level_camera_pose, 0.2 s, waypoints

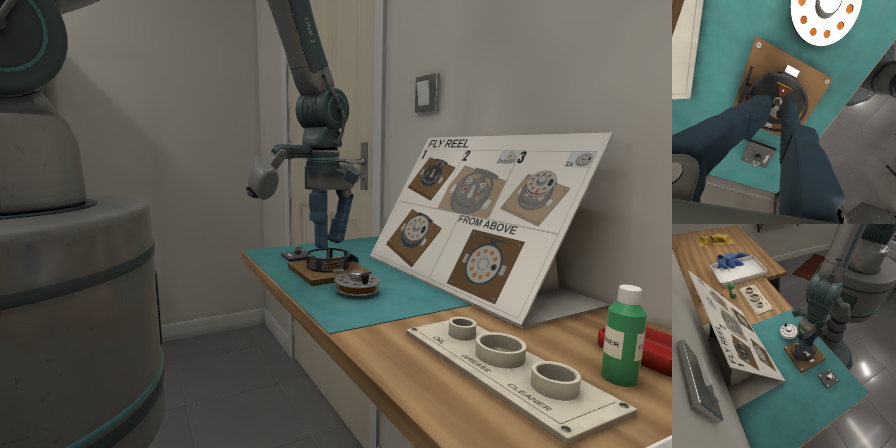R -24 183 812, 0 100 0, -83 0 -56, 17. Base. Camera 248, 0 18 98, 100 0 0
R494546453500600500417500444017 B500500500

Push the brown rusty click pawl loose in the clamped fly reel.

R494550453
